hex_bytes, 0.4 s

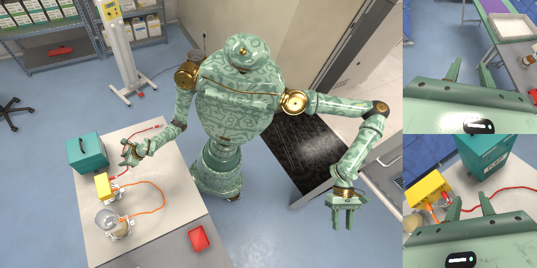R -357 999 480, -74 67 1, 3 1 100, 40. L 570 856 150, 2 57 -82, -100 0 -2, 40. Base. Camera 1162, 3 84 54, 100 -4 0

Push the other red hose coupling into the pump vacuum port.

7D69DF7AC54F818A92A2A800800800800800800A1C800800800
